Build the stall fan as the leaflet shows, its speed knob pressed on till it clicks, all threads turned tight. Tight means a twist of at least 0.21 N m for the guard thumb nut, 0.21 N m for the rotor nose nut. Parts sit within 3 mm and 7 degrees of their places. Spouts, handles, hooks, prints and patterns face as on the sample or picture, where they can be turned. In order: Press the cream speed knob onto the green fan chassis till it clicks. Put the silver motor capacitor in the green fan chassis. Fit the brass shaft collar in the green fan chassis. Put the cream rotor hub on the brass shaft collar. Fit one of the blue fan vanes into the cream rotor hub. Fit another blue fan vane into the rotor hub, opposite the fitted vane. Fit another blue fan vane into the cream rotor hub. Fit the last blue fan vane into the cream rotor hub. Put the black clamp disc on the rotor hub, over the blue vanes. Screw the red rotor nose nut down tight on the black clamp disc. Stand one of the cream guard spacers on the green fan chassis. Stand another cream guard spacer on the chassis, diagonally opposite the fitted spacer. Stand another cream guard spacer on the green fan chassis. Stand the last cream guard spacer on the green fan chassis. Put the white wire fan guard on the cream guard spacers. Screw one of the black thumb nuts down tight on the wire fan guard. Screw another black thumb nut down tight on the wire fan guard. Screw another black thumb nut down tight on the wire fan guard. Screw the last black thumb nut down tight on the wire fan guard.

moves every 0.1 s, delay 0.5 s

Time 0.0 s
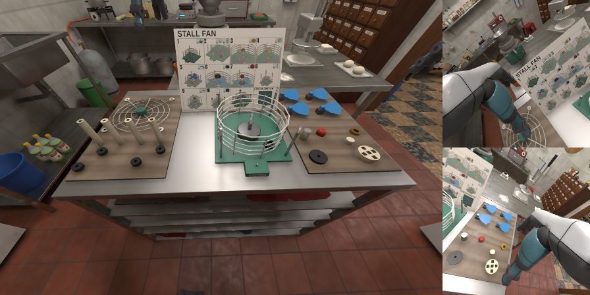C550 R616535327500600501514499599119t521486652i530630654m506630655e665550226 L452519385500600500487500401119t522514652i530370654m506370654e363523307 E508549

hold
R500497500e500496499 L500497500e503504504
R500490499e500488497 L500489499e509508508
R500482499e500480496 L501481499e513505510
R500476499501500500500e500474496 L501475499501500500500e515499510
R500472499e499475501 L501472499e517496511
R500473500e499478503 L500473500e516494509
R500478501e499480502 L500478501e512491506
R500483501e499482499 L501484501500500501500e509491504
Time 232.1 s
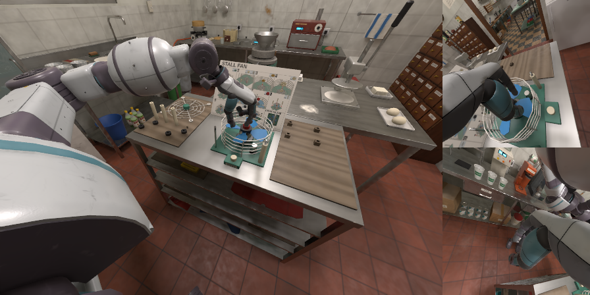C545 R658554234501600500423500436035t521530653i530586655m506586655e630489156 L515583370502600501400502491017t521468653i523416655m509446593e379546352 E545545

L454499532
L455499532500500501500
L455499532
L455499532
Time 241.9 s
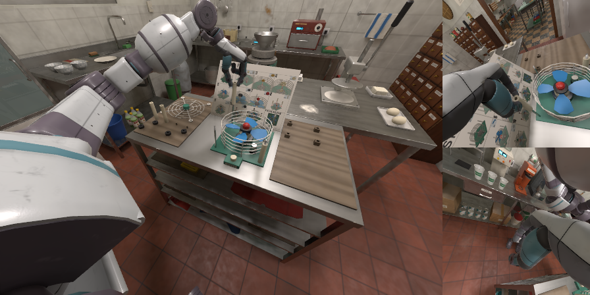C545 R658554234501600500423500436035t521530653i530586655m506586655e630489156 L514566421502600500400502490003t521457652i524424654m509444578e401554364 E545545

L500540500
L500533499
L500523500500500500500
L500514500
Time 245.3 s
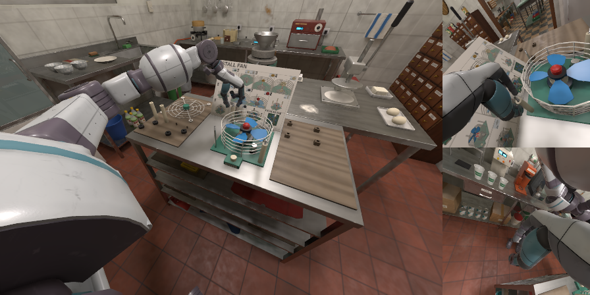C545 R658554234501600500423500436035t521530653i530586655m506586655e630489156 L514591421502600500401502490017t521468653i523416654m509446593e395558360 E545545

L448498506500497500500
L448499505500497501500
L447499505500496501500
L447498505499496501500e477466476
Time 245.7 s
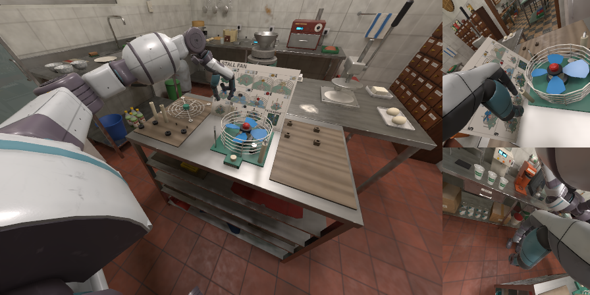C545 R658554234500600500423500436035t521530653i530586655m506586655e630489156 L500583422501600500401501485018t521468653i523415654m509446593e384550355 E545545

L447498506499496500500e481472478
L448499506500497500500
L447499506500497501500
L448499506500496501500
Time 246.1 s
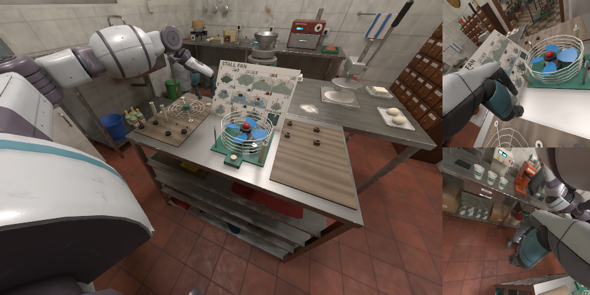C545 R658554234501600500423500436035t521530653i530586655m506586655e630489156 L478583425501600500402501480018t521468653i523415654m509446593e370536345 E545545

L448498506500496501500
L450498505500496501500
L454499504499497501500
L463500504499498501500
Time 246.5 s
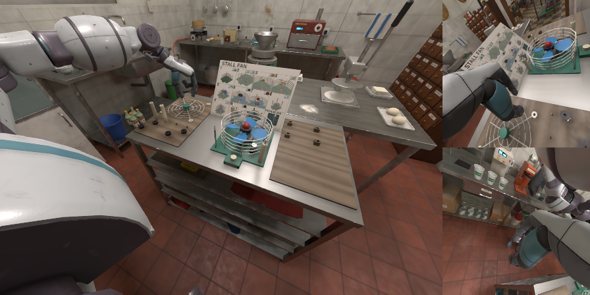C545 R658554234501600500423500436035t521530653i530586655m506586655e630489156 L455582427501600500403501475018t521468653i523415654m509446593e360522335 E545545

L473502504500498501500
L484505502
L492506501500499500500
L497505500500499500500
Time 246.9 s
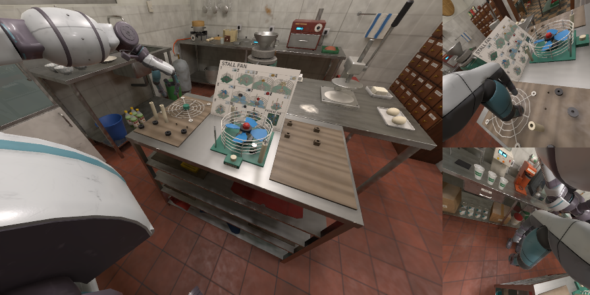C545 R658554234501600500423500436035t521530653i530586655m506586655e630489156 L434581430500600500405500470018t521468653i523415655m509446593e355514326 E545545

L499504500
L500503500
hold
hold
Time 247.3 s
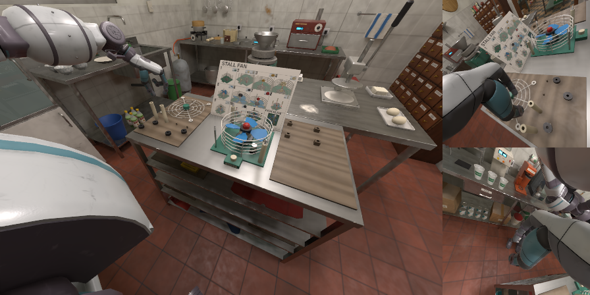C545 R658554234501600500423500436035t521530653i530586655m506586655e630489156 L421582431499600500405499468018t521468653i523415654m509446593e353512323 E545545

hold
hold
hold
hold
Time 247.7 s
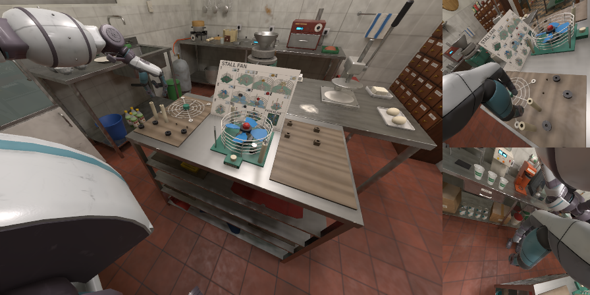C545 R658554234501600500423500436035t521530653i530586655m506586655e630489156 L421583431499600500406499467018t521468653i523415654m509446593e353513323 E545545

hold
L502506495
L504513490
L505518488500501500500
L505520489
L503519493
L501515497
L500510500
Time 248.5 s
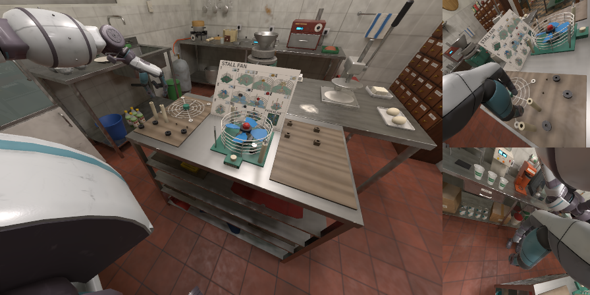C545 R658554234501600500423500436035t521530653i530586655m506586655e630489156 L421584430499600500406499467018t521468653i523415654m509446593e353512323 E545545

L500507500t500498500i500501500
L500504500t500496500i500504500
L500503500
Lt500501500i500501500
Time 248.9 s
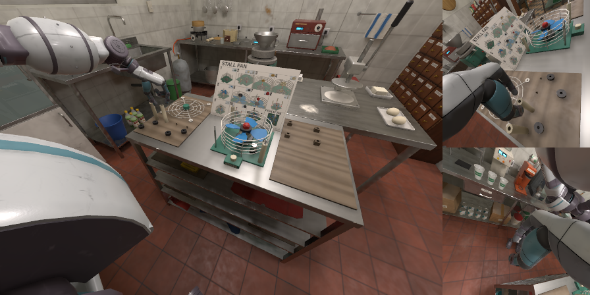C545 R658554234501600500423500436035t521530653i530586655m506586655e630489156 L423592426499600500405499468018t521468653i523415654m509446593e352512321 E545545

Lt500496499i500503499m500500499
Lt500499500i500501500m499500500
Lt500496500i500503500
Li500502501m500500501
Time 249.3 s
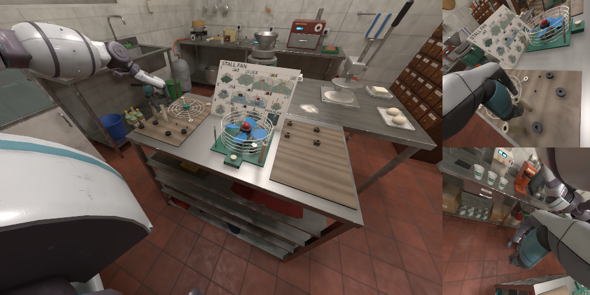C545 R658554234501600500423500436035t521530653i530586655m506586655e630489156 L423596426499600500405499468016t521467653i523416655m509446593e352513322 E545545

Lt500496500i501503500
Lt500496500i501504500
Lt500496500i501505500
Lt500499500i500501500
Lt501493498i501507498m500500497
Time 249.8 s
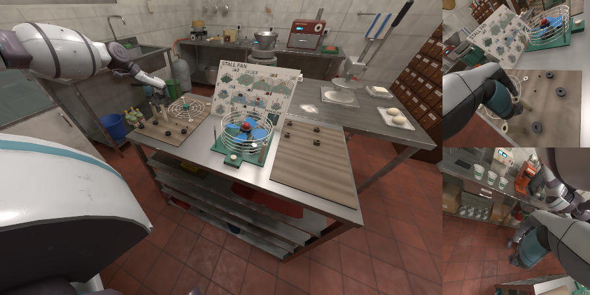C545 R658554234501600500423500436035t521530653i530586655m506586655e630489156 L423596426499600500405499468010t522463653i523420655m508446593e352513322 E545545

Lt501486495i501513495m500501496
Lt501484495i502516495
Lm500500496
Lt501484495i503516495m500500496
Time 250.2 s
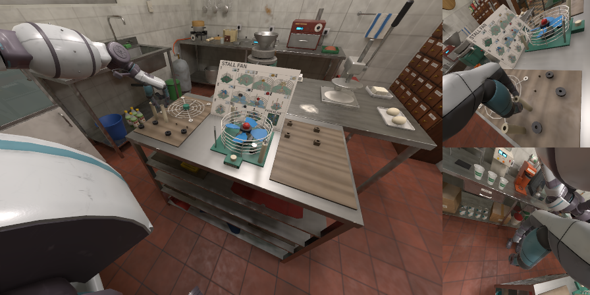C545 R658554234501600500423500436035t521530653i530586655m506586655e630489156 L423596426499600500405499468006t522460653i524423655m509446593e352513322 E545545

Lm500500496
Lm500500496
hold
Lm500500496
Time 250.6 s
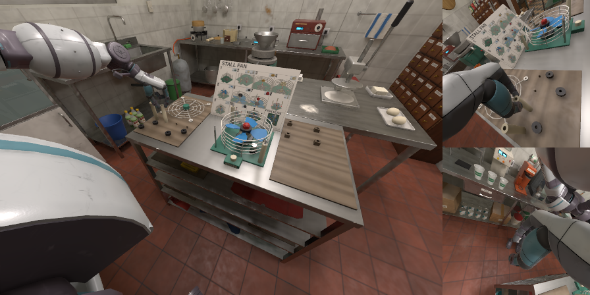C545 R658554234501600500423500436035t521530653i530586655m506586655e630489156 L423596426499600500405499468003t522458653i524424654m509447589e352513322 E545545

L500495500
L500486500m500499497
L503478498500497501500
L508475494500493500500
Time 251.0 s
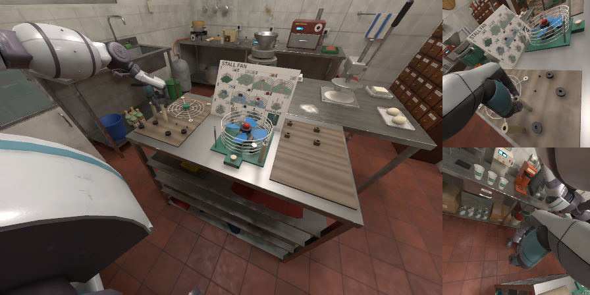C545 R658554234501600500423500436035t521530653i530586655m506586655e630489156 L423596426499600500405499468003t522458653i524424655m509446584e352513322 E545545

L517477486500488500500m500499498
L528481478500484500500
L537483472500482500500
L539484470501480499500
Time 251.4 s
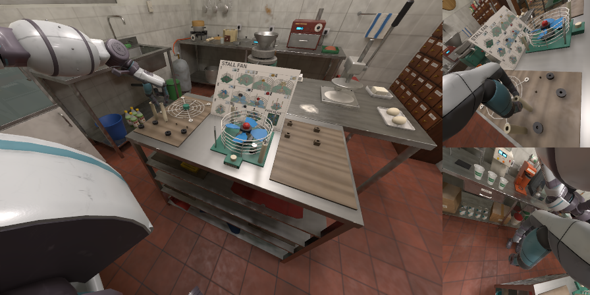C545 R658554234501600500423500436035t521530653i530586655m506586655e630489156 L423592426499600500406499467003t522458653i524424655m509445580e352512321 E545545

L538484471501480499500
L536485472500482499500e523447489
L535487474500483499500e522458492
L533487475500484499500e527457492
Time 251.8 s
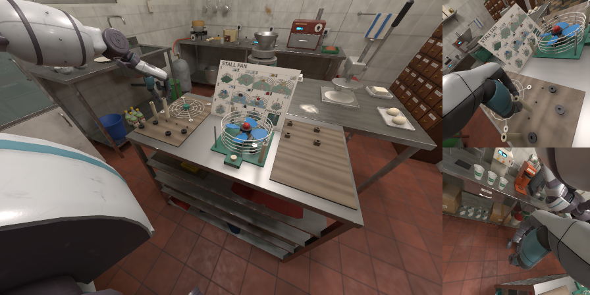C545 R658554234501600500423500436035t521530653i530586655m506586655e631489156 L432583419498600499414498450003t522458653i524424655m509444578e351503316 E545545

L532487475500484499500e539447492
L533487475500484499500e535457494
L534489475500484499500e513486499
L533489475500483499500e497506505
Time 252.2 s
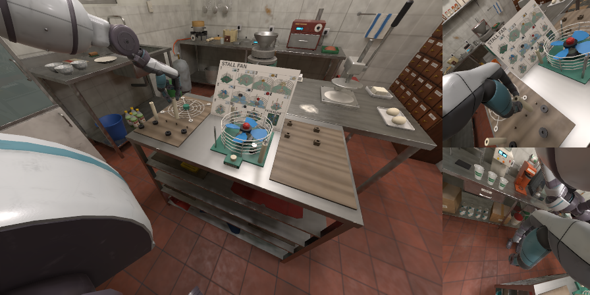C545 R658554234501600500423500436035t521530653i530586655m506586655e630489157 L447577407498600500431499428003t522458653i524424655m509444578e358480310 E545545

L534486475500482499500e503502509
L537484473501481499500e517492512
L540485470501480500500e518498520
L541485470500481500500e522498523
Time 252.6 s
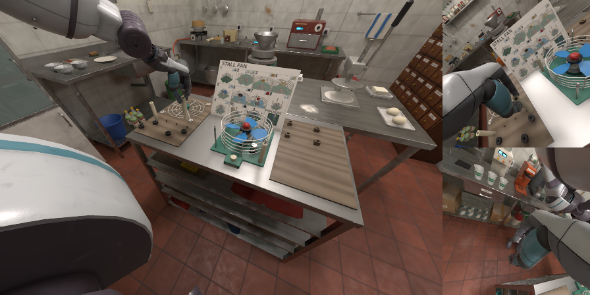C545 R658554234501600500423500436035t521530653i530586655m506586655e630489157 L461572397498600501450500414003t522458653i524424655m509444578e372460307 E545545

L538486473500482500500e529494524
L531489477500484500500e529496525
L522494483500488500500e524496519
L513499490499492500500
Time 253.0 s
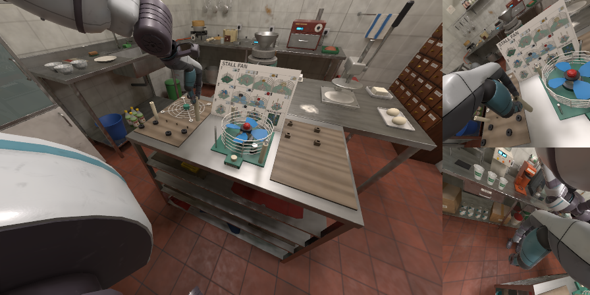C545 R658554234501600500423500436035t521530653i530586655m506586655e631489156 L477566385499600502475502403003t522458653i524424655m509444578e376460310 E545545

L506503495499495500500
L502504498499496500500
L500504500
L500503501500499500500
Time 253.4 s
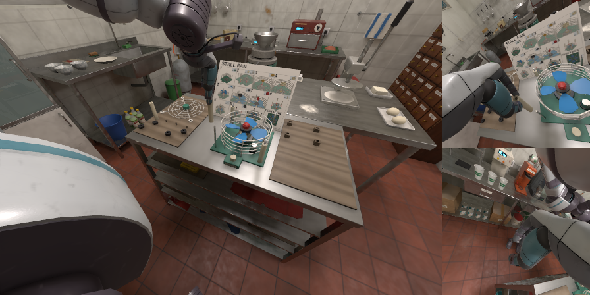C545 R658554234501600500423500436035t521530653i530586655m506586655e630489156 L491560374499600504500504400003t522458653i524424655m509444578e386458320 E545545

hold
hold
hold
hold
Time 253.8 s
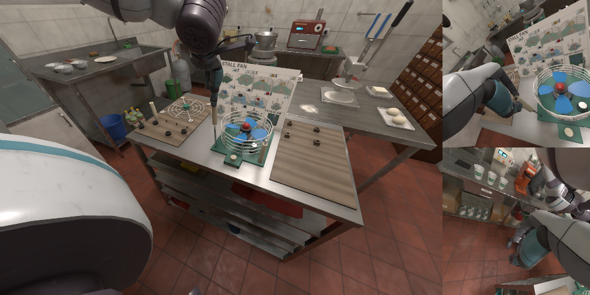C545 R658554234501600500423500436035t521530653i530586655m506586655e630489156 L493561372499600503508503400003t522458653i524424655m509444578e393456323 E545545

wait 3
L500501500501500500500e497505503
L500503499502499500500e495510508
L500505499e495513510
L500506500e495512510
L500506500e497508507
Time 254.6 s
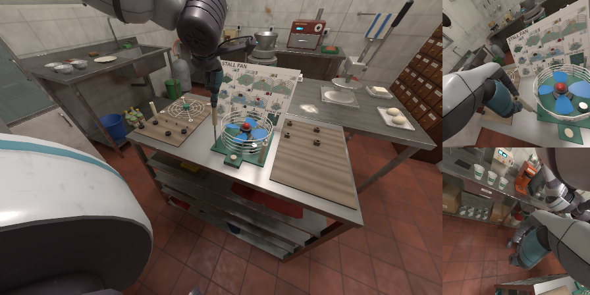C545 R658554234501600500423500436035t521530653i530586655m506586655e630489156 L493562373499600503508503400003t522458653i524424655m509444578e393456323 E545545

L500505500
L500504500
L500502500
hold
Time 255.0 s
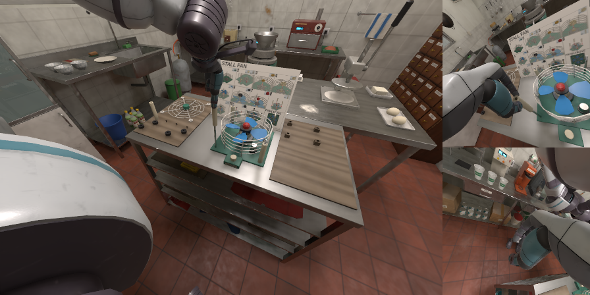C545 R658554234501600500423500436035t521530653i530586655m506586655e630489156 L493563372499600505509505401003t522458653i524424655m509444578e392459326 E545545

hold
L500510500
L500521500
L500534500
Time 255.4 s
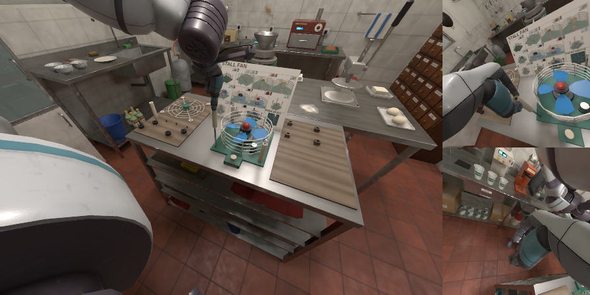C545 R658554234501600500423500436035t521530653i530586655m506586655e630489156 L493565372499600504509505401003t522458653i524424655m509444578e392462328 E545545

L500541501
L500544500e515516524
L500541500501500499500e515516523
L500532499
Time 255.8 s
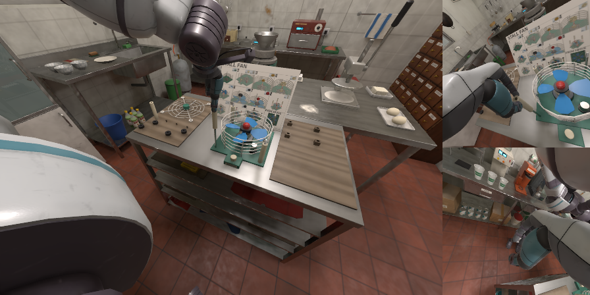C545 R658554234501600500423500436035t521530653i530586655m506586655e630489156 L493567372499600504509505401003t522458653i524424655m509444578e392462329 E545545

L500522500
L500514500500500500500
L500509500
L500506500
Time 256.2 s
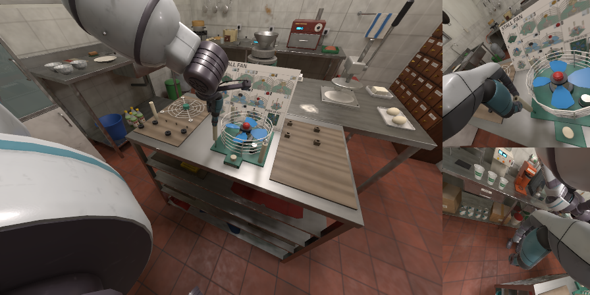C545 R658554234501600500423500436035t521530653i530586655m506586655e630489156 L493584372499600504509504401003t522458652i524424654m509444578e397468338 E545545

L500504500t503485496
hold
hold
hold
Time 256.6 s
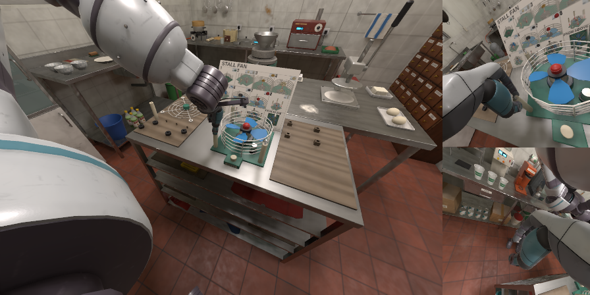C545 R658554234501600500423500436035t521530653i530586655m506586655e630489156 L493594373500600505509505401003t522458652i524424654m509444578e401473344 E545545

Lt501492498i501508498
Lt499500500i500501500
Lt500501500i500499500
hold
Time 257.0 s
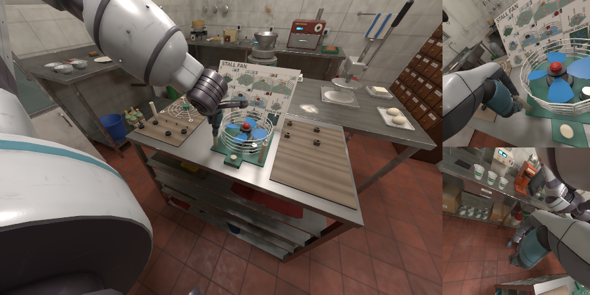C545 R658554234501600500423500436035t521530653i530586655m506586655e630489156 L493595373500600505509505401003t523458653i524424654m509444578e402474345 E545545

Lt500501500
Li500499500
Lt500505500i499495500m500500501
Lt500507500i499494500m500501506
Lt499506500i499496500m500501507
Li499499500m500500507
Lm500499505
Lm500498504
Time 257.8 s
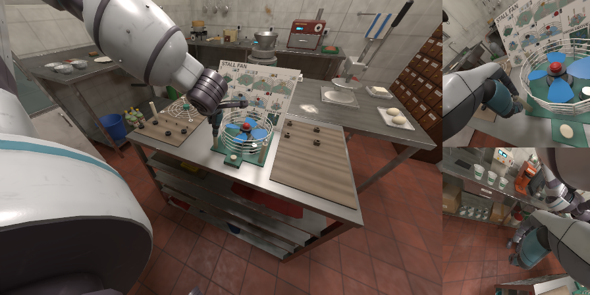C545 R658554234501600500423500436035t521530653i530586655m506586655e630489156 L493595373500600505509505401007t522460653i524422655m509444578e402474345 E545545

Lm500500503
Lm500500503
hold
L500495500m500500502
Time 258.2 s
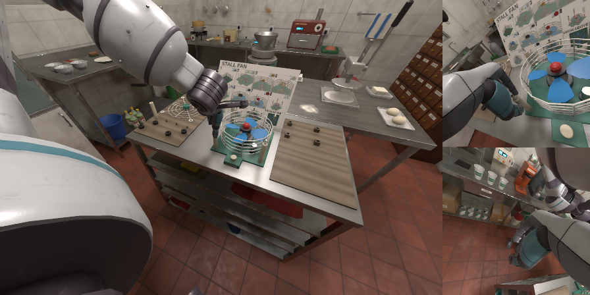C545 R658554234501600500423500436035t521530653i530586655m506586655e630489156 L493595373500600505509505401015t522467653i523417655m509445585e402474345 E545545

L500486500
L495481504500503500500t500502500i500498500m500501502
L485482510499507500500e467497478
L473487519499510500500i500499500e464490468
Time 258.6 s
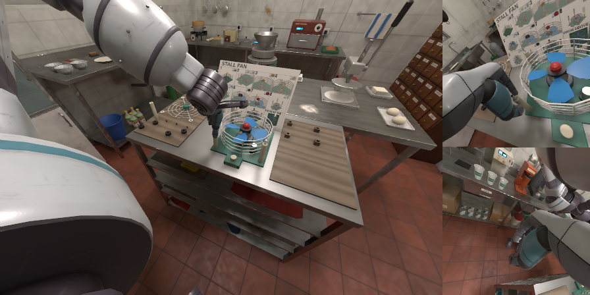C545 R658554234501600500423500436035t521530653i530586655m506586655e630489156 L493595373500600505509505401016t521467653i523417655m509445590e402474345 E545545

L462491527500512500500e467481459
L457494531500513500500e468483458
L456495531500514500500e471487461
L456496531500514500500e473494466
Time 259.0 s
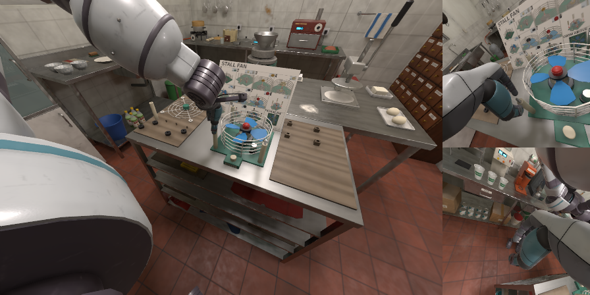C545 R658554234500600500423500436035t521530653i530586655m506586655e630489156 L492589374500600505506505400017t521468653i523416655m509445592e398473342 E545545

L456497531499513500500e481493471
L456497532499513500500e496486477
L457496532500514500500e510477483
L464496527500512500500e516478490
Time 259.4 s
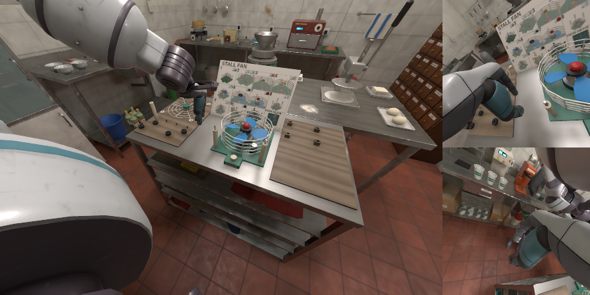C545 R658554234501600500423500436035t521530653i530586655m506586655e630489156 L476586385500600504488504401018t521469653i523415655m509445593e384467327 E545545

L475497519500508500500e518482497
L483498513500505501500e518485500
L485498511500505501500e519487502
L484498512501505500500e506496501
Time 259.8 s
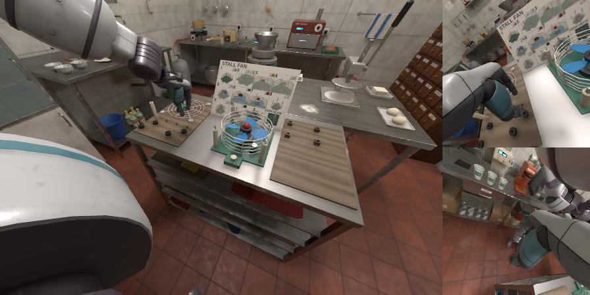C545 R658554234501600500423500436035t521530653i530586655m506586655e631489156 L458585398500600502467502405018t521469653i523415655m509445593e377462314 E545545

L483498513501505500500e476517497
L480499514500505500500e450539494
L477500515499507500500e444550494
L477499516499508500500e454547495
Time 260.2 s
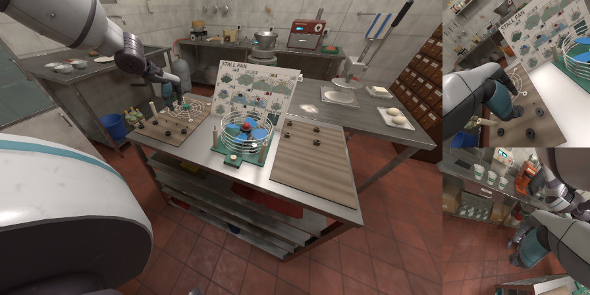C545 R658554234501600500423500436035t521530653i530586655m506586655e630489156 L447584406499600501456501410018t521469653i523415655m509445593e384454312 E545545

L476499517500508501500e467540498
L473498521500509501500e471541500
L468497524500511501500e471546501
L463498527500512501500e475550504
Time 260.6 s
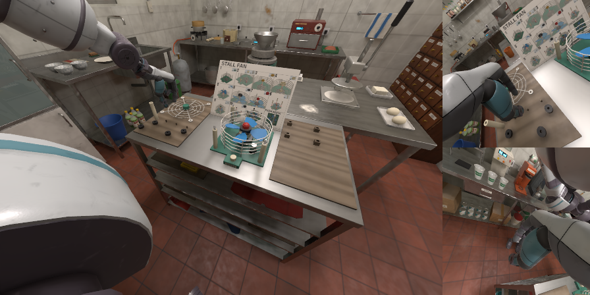C545 R658554234500600500423500436035t521530653i530586655m506586655e630489156 L440583411500600501449501414018t521469653i523415655m509445593e376460311 E545545

L459498529500513501500e482548509
L459498529499513501500e489542512
L463496528500512501500e496534516
L471499522500510501500e500525515
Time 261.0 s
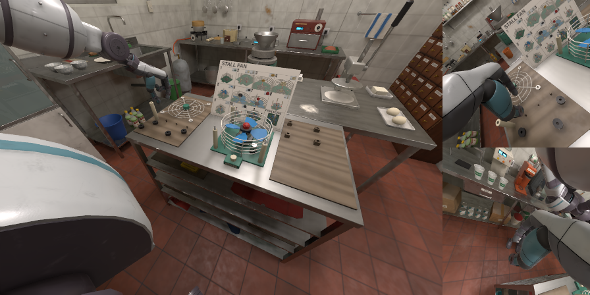C545 R658554234500600500423500436035t521530653i530586655m506586655e630489156 L429582420500600501439500421018t521469653i523415655m509445593e359480310 E545545

L479501515500508501500
L487504509500505501500
L494505505500503501500
L498505502
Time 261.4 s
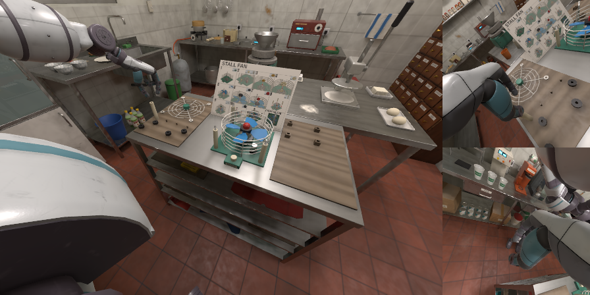C545 R658554234501600500423500436035t521530653i530586655m506586655e631489156 L412581432500600500425500434018t521469653i523415655m509445593e351500313 E545545

L500504500500501501500
hold
hold
L500500500
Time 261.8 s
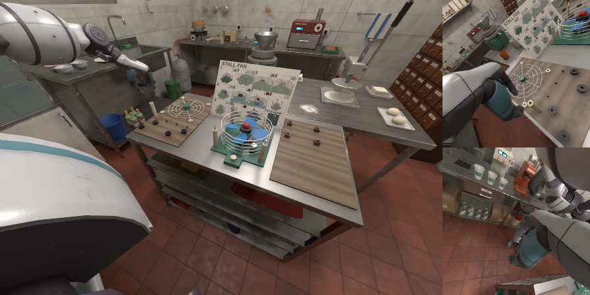C545 R658554234501600500423500436035t521530653i530586655m506586655e630489156 L404582438500600500419499442018t521469653i523415655m509445593e351509318 E545545

hold
hold
hold
hold
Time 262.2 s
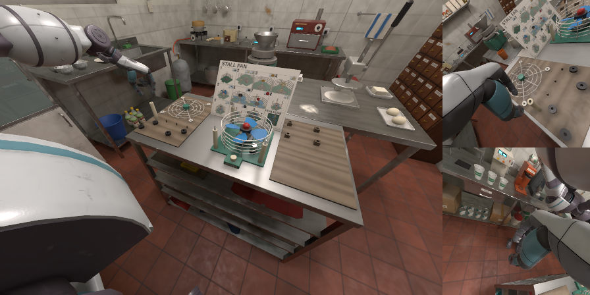C545 R658554234501600500423500436035t521530653i530586655m506586655e630489156 L404583438499600500418499443018t521469653i523415655m509445593e351510319 E545545

L503506495
L506513491500501500500
L507519490
L507521491
L504519494
L502515497
L500511500
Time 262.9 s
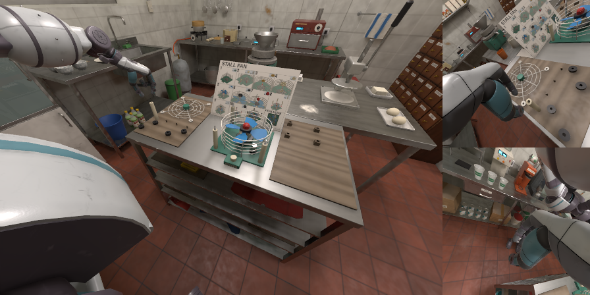C545 R658554234501600500423500436035t521530653i530586655m506586655e630489156 L405585437499600500418499443018t521469653i523415655m509445593e351510318 E545545

L500507500t500498500i500502500
L500504500t500499500i500501500
L500503500t500494499i500505499m500500499
Lt500499500i500502500m499500500
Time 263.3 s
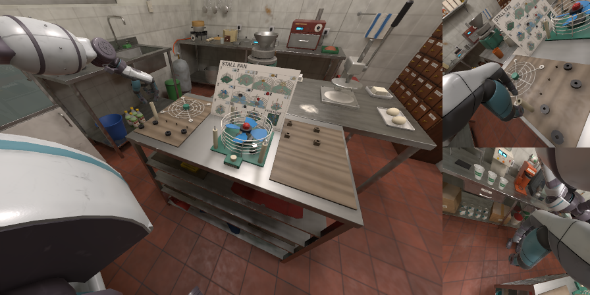C545 R658554234501600500423500436035t521530653i530586655m506586655e630489156 L407593434499600500417499444018t521469653i523415655m509445593e350510318 E545545

Li500501500
Lt501495499i501505499m500500498
Lt500500501i500501500m500500501
Lt500497500i500503500
